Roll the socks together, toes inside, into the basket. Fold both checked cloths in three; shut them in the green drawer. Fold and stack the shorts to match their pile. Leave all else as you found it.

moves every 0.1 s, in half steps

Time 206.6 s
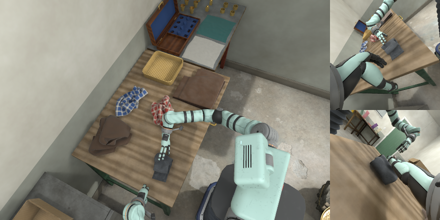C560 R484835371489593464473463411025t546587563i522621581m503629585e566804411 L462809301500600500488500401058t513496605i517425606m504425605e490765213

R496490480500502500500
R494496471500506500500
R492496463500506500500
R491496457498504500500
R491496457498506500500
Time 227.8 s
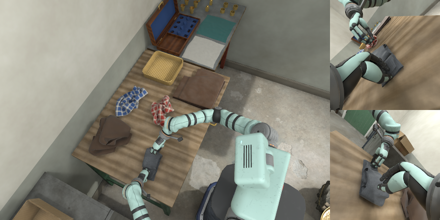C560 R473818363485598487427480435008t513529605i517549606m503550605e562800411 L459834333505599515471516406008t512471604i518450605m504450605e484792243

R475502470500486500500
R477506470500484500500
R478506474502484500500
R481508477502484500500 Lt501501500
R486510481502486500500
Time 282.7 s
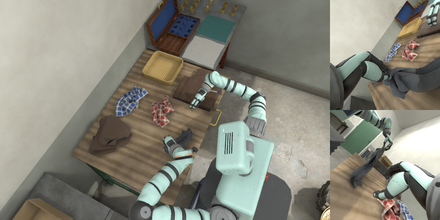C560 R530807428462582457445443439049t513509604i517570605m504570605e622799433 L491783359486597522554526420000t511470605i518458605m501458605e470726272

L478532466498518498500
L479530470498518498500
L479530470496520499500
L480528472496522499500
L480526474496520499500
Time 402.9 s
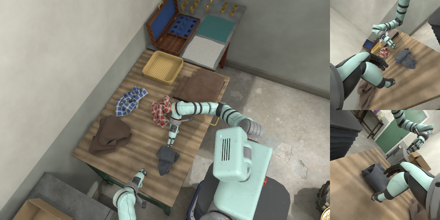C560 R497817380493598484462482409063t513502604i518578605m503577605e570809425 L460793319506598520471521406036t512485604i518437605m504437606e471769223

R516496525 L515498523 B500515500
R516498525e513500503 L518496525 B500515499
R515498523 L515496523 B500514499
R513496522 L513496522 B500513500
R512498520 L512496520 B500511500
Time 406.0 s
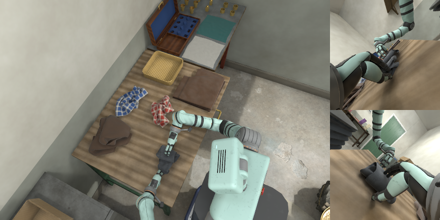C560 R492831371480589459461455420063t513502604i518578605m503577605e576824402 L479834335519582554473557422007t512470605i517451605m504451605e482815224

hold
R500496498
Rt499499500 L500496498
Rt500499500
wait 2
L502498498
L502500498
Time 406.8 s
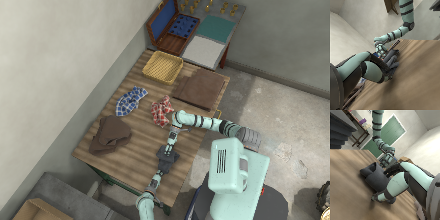C560 R492831371480589459461455420064t513501604i518578605m503577605e576824402 L478834335519582554473557422007t512470605i517451605m504451605e482814224

L502500500
L502502500
hold
hold
Lt500503500
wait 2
Lt501504501
hold
R502498500t500505500i500495500m500495500
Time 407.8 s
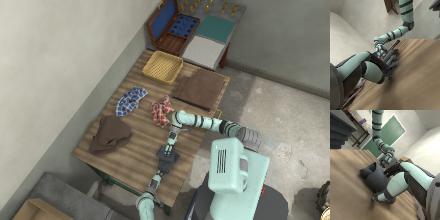C560 R492831371480589459461455420064t513501604i518578605m503577605e576824402 L478834335519582554473557422006t513469604i517451605m504451605e482815224

R502502500 L502500500t501505502
Rt500505500m500495500
R500500498498500502500t500505500i500495500m500495500
R499502496t500505500i500495500m500495500 L502502500
Rt500505500i500495500m500495500 Lt500506501
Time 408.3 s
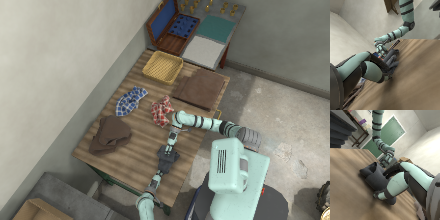C560 R492832370480589459461454420049t513508604i518570605m503570605e576825402 L478834334519582554473557422005t513468604i517451605m504451605e482815224

R499502496t500505500i500495500m500495500 Lt500507502
Rt500504500i500495500m500495500
R499500496t500504500i500495500m500495500 Lt500508502
R499500496498500500500t500504500i500495500m500495500e496508489
R499502496t500504500i500495500m500495500 L502500502t500509502
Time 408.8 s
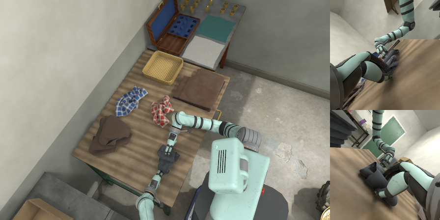C560 R492832369480588458461453420035t513515604i518563605m503562605e576826400 L478834334519582554473557422005t513468604i517451605m504451605e482815224

Rt500504500i500495500m500495500
R501502496t499504500i500494500m500494500 Lt500509502
Ri500494500m500494500
R499502496t500503501i500494500m500494500 Lt500509501
R499502496498500500500t500504500i500494499m500494499
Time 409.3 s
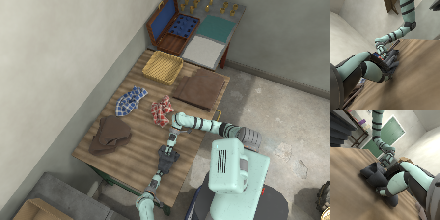C560 R491833369479588458462453421023t512520604i518556606m503555606e575826399 L478834335519582554473557422006t513470605i517451605m504451605e482815224

R499502496t500504500i500493499m500493499 Lt500509501
R499504496t500505500i500494500 Lt500509502
R499504496i500495500m500494500
R499504496t500505500i500493500m500494500 Lt500509502
R499504496t500506500i500492499m500499499
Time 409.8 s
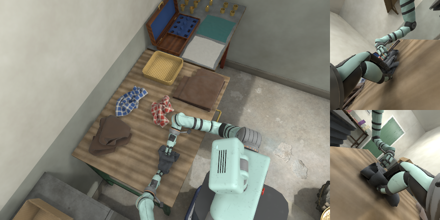C560 R491833368479588457462452421014t512524605i518551607m503551607e575827399 L478834335519582554473557422007t513470604i517451605m504451605e482815224

R499506494500500500500t500501500i500491499 Lt500510502
R496506491t501509498i499491497m500494498
R496506489498500500500t502522492i498483493m501489496
R496506491t504533485i498477488m501486494
Rt505535483i499476487m501487494
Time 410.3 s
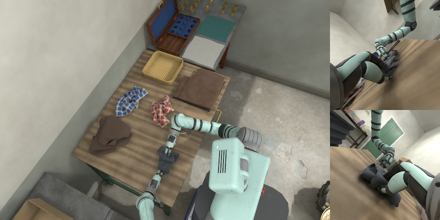C560 R490833366479587456462451422008t511526605i517546606m504547605e574827398 L478834335519582554473557422007t513470604i517451605m504451605e482815224

L502500500
hold
Rt506534483m500487494 L502502498
Ri498477488 Lt501509502
hold
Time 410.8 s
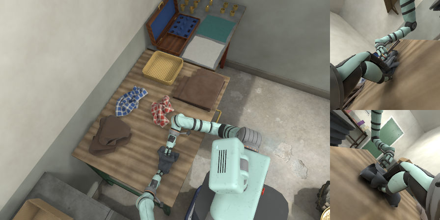C560 R490833366479587456462451422007t511527605i518546606m503547605e574827398 L479834335519582554473557422007t512470604i517451605m504451605e482815224

Ri498476488m501486494
hold
R501502496502500500500t506535483 Lt501510502
R499496496507500496500t506536482i497475487
R499490496513500493500m504487494
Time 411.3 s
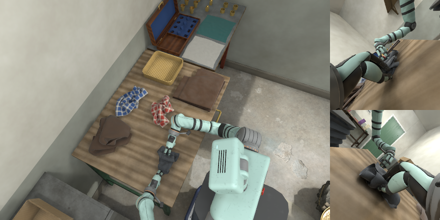C560 R490833366480589459461455420007t511526605i518544606m501545605e574827398 L478834335519582554473557422007t512470605i517451605m504451605e482815224

R499480494519498492500
R498472492522498489500t506537482
R498470490522498489500i497476487m504487494
R496472489522498489500t506538481
R494472481520498490500
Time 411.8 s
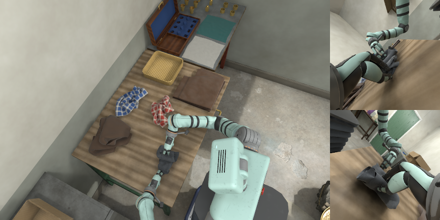C560 R489826364490597478459476412006t511524605i518543606m501544605e567819406 L478834335519582554473557422007t513470605i517451605m504451605e482815224

R490476473517498492500t506539481
R488480470517498492500
R487486468517498492500e454480497 Lt501511501
R489492468515496493500i497477487
R489498470515498493500
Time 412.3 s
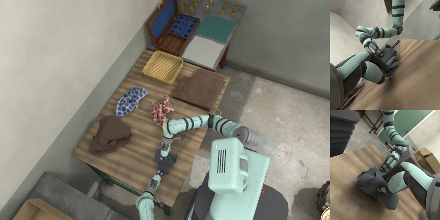C560 R486823357498600494460494409006t511524605i518542605m501543605e555812408 L478834335519582554473557422008t513471604i517451605m504451605e482815224

R490502471513498495500 Lt501510502
R493504475511498496500
R494504479509498496500m503488494 Lt501510502
R497504484508500498500 Lt501497499i500505498m500502499
R498502492504500499500 Lt501489496i500509497m500504498
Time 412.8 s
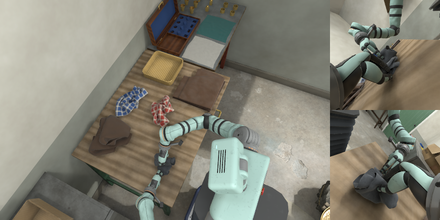C560 R484825351501600504461504408006t512524605i518542605m505544606e548809406 L478834335519582554473557422005t513470604i517453604m504451605e482815224

Rm500487493 L502500500t502484494i500511496m500506498
Lt501487495
L502500500t501492497i499505498
Lt501495498i499505498
L502500500t501498500i499503500m500499501
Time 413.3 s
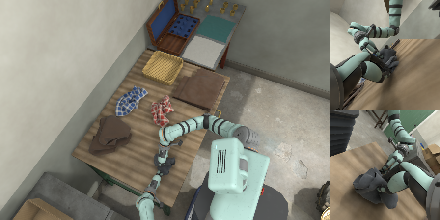C560 R484825351501600503461504408006t512524605i518542605m504543606e548809405 L478835335519582554473557422000t513463602i518456604m504456603e482815224

L502500500t501500501i500502500
Lt500504501i500498500m500495501
Lt500512502i500489501m500488502
Lt500519502i500485501m500484501
Lt500520502i500484501m500486501
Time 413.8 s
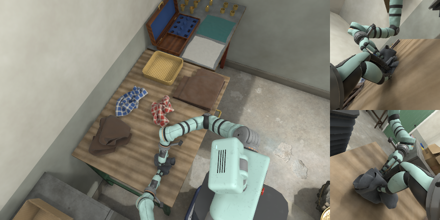C560 R484825351501600503461504408006t512524605i518542605m504543606e548809405 L478835335519582554473557422013t513469602i518444605m504443605e482815224

Lt500521502
Lt500523502
Lt500524502
Lt500526502
Lt500527502
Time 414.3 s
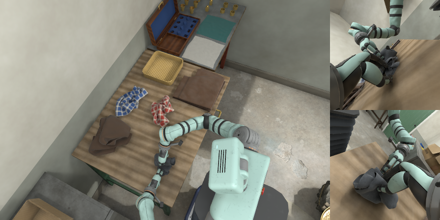C560 R484825351501600503461504408006t512524605i518542605m504543606e548809405 L478834335519582554473557422025t513475602i518437606m504437606e482815224

L502506498t500528502
Lt500529502
Lt500530501
Lt500532501
Lt500533500
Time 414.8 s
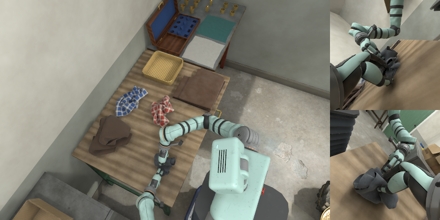C560 R484825351501600503461503408006t512524605i518542605m504543606e548809405 L479834335519582554473557423028t513477603i518437606m504437606e482815225

Lt500534499
R499496496502500500500 L496504489t500536498
R496496493505500497500 L492494481498500502500t500536498
R496498489511500496500 L489482476495500503500t500534497
R495498487517500494500 L484472471491500504500t499528496
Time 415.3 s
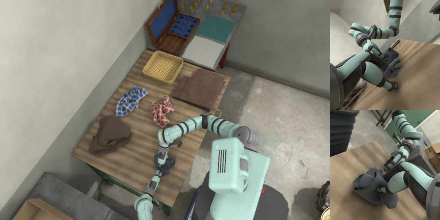C560 R483825350504599509461510408006t511524605i518542605m504543606e545807405 L477830331517584551472554421051t514500605i518437606m504437606e480811222

R495498487521500492500 L482462471489500504500
R495498487522500489500 L480452474489500504500t499497500
R498500488522500489500e460472484 L479450476487500505500t499480503
R498500488523500491500 L477450478487500505500t499477503
R498500488525500491500t507540481 L477450478487500505500t500481501
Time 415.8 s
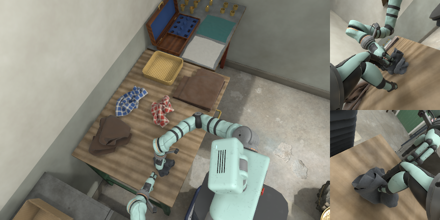C560 R482826347513594531463534413006t510524605i518541605m504543605e535799402 L470818324513590541471543415043t512492605i518437606m504437606e473798217

R496500491525500491500 L477450478489500504500
R496500491523500491500 L477450480488498502500
R498502490522500489500 L477450480488498502500
R500502490524500489500 L477452480491498504500
R498502490525500491500 L477452480491498504500
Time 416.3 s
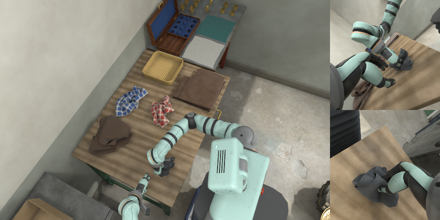C560 R481827345522583552468556424006t510524606i518541605m504543605e524789397 L463805317510594531471533410035t513485605i518437606m504437606e468784214

R498502492523498491500 L478452482488498502500
R498504492523498491500 L476452485488498502500
R499504494523500491500 L479454486491498504500
R499502496521500492500 L481456486491498504500
R501500496515500493500e484492471 L483464489493500504500
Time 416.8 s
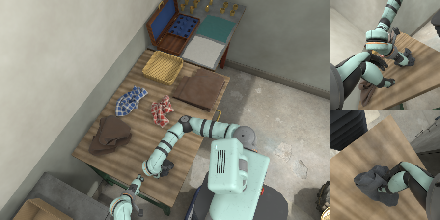C560 R480828344529568568474574438005t509524606i518540605m504543605e516781388 L456793312506597522472523407035t513485605i518437606m504437606e466772214

R501500496511500496500 L489474494494500501500
R502500500508500498500 L495484497
hold
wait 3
L504498501
R504498501
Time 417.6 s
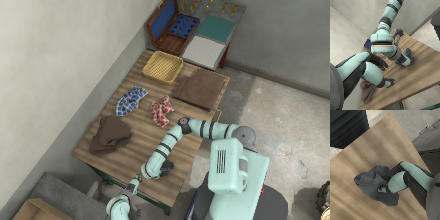C560 R480828344530564571475577441005t509524606i518540605m504543605e515780385 L454791312506598520472521406035t513485605i518437606m504437606e465770215

hold
L502498502
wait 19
Rt506533486i498486493m500493496
Rt504515495i499502499m500505499
Rt503499499i500515501m500512500
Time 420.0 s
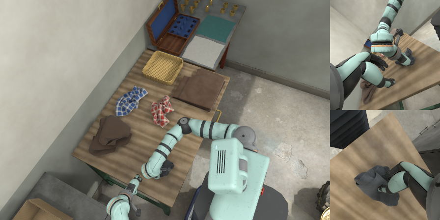C560 R480828344530564571475577441008t510525605i518545606m503547605e515780385 L454791312506598520472521406035t513485605i518437606m504437606e465770215

Rt504496499i500516501m501513500
Ri500513499m500511500
Rt502496499m500506500
Rt500499500i500501499m500501500
hold
Rt500502500i500501500m500501500
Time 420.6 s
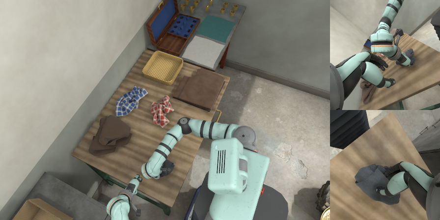C560 R480828344530564571475577441025t513520604i518558605m504558605e515780385 L454791312506598520472521406035t513485605i518437606m504437606e465770215

Rt500509498i500497499m500498499
Rt501515496i500492498m500496499
Rt501516496i500491498m500495499
Rt501510497
Rt500504499i500497500
Rt500501500i500499500m500499500
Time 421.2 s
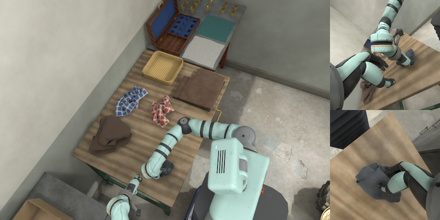C560 R480828344530564571475577441010t513531602i518554604m504555604e515780385 L454791312506598520472521406035t513485605i518437606m504437606e465770215

R501490496496500501500t500495502i500504502m500504502
R498480488491500504500t499478504i500516503m500519503
R495472485485500507500t500464501i500528501m500527502
R493466485481500508500t500468499i500527499m500528499
R496462493477500509500t500478497m500519498
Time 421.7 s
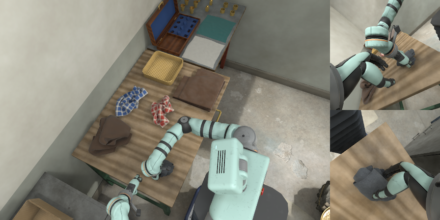C560 R478823340527572564472569433067t513500606i518580607m503580607e515780387 L454791312506598520472521406035t513485605i518437606m504437606e465770215

R502458502474502512500i500509498
R506458509474502512500t500495499
R509460512476502511500
R509462512476502511500e525522533
R509468514474502512500
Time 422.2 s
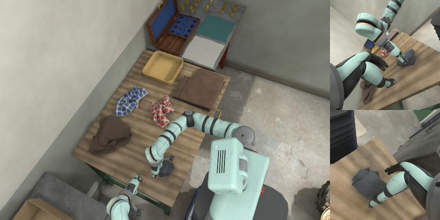C560 R479814341519587545465549420081t513489603i518588605m503590605e521782397 L454791312506598520472521406035t513485605i518437606m504437606e465770215

R510480516474502512500
R510488516473500510500
R512494516475500509500
R512496516476502511500
R512498520474502512500
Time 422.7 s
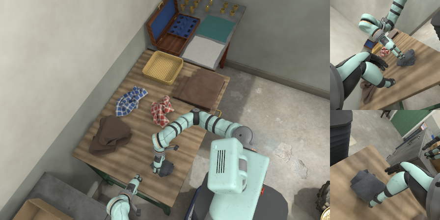C560 R481811345509598519460521411081t513489603i518588605m503590605e532792404 L454791312506598520472521406035t513485605i518437606m504437606e465770215

R513498522474502512500
R513498522476502511500e546548505
R512498520478500511500e543546499
R512498518483500508500
R509498512487500507500
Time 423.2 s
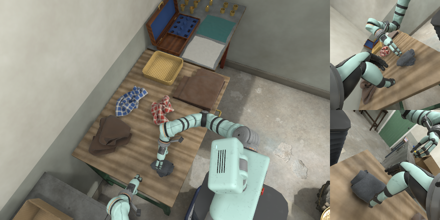C560 R483811350499600497458497409081t513489603i518588605m503590605e544804407 L455791312506598520472521406035t513485605i518437606m504437606e465770215

R506498507493500504500
hold
R502498502
hold
Rt500503501i500499500m500499500
R505504503496502503500t500506501i500495501m500495500
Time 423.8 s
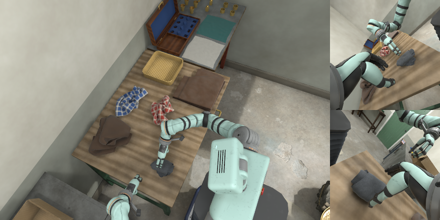C560 R484811351497600494458493410081t513490603i518587605m503590605e546806407 L454791312506598520472521406035t513485605i518437606m504437606e465770215

R506514507493504504500
R504526509489504506500m500495500
R504534509485506507500t500506501m500499500
R506540509482508510500t499500500i500507498m500499500
R503546505482508510500t500501500i500504498e549560459
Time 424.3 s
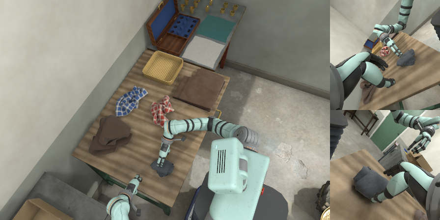C560 R484818353492598484455482413072t513498605i518580607m503584605e556817403 L454791312506598520472521406035t513485605i518437606m504437606e465770215

R500546498482504510500t500507501i500501500m500497500e537554453
R498540492484502510500t501515501i500495501m500494500e529544455
R498532490488500509500t500497500i500503499m500499500
R498524492491500508500t500492499i500503498m500502500
R499514494495500503500m500503500
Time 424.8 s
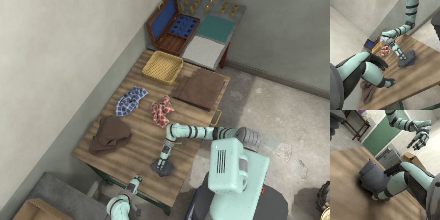C560 R483830351482593468455464419070t513500605i518582606m504582605e564828392 L454791312506598520472521406035t513485605i518437606m504437606e465770215

Ri500501499
hold
hold
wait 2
Re502488520
Re504470550
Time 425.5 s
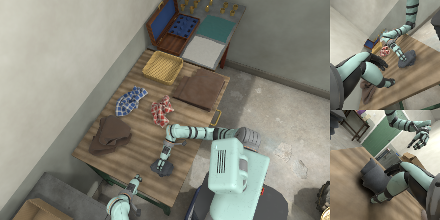C560 R483831350482593468455463419075t513496605i518583605m504583605e565827394 L454791312506598520472521406035t513485605i518437606m504437606e465770215

R502496500e504456567
R502498500498500502500e502450567
Re499446564
R502496502e497460542
hold
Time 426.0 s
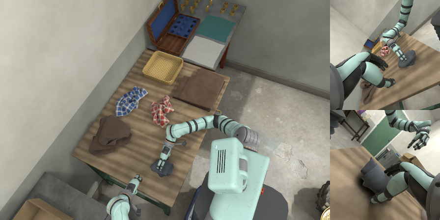C560 R483831350482593467455462419075t513496605i518583605m504583605e565815410 L454791312506598520472521406035t513485605i518437606m504437606e465770215

hold
hold
R505502505t500505500i500494500m500495500
R508506509
Ri500495500m500495500
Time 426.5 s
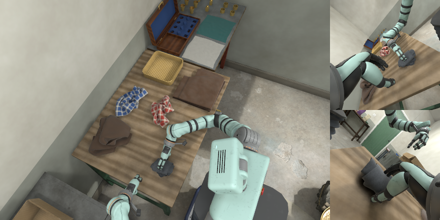C560 R483831351481593467455462419067t513499605i518578605m504580605e567815410 L454791312506598520472521406035t513485605i518437606m504437606e465770215

R502500500498500500500t500504500i500494500m500495500
Rt500504500i500494500m500495500
R500500498t500504500i500494500m500495500
R500500498498500500500t500504500i500494500m500495500
R500500498t500504500i500494500m500495500
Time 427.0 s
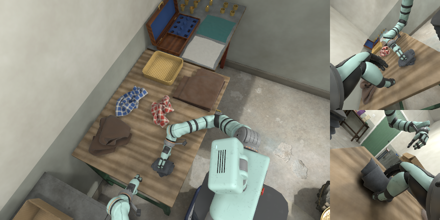C560 R483832351482592466455461419056t513504605i518571605m504573605e567815410 L454791312506598520472521406035t513485605i518437606m504437606e465770215

R502502498498500502500t500504500i500495500m500495500
R501502496t500504500i500495500m500495500
Rt500505500i500495500m500495500
R500502498498500500500t500505500i500495500m500495500
R500502498t500505500i500495500m500495500
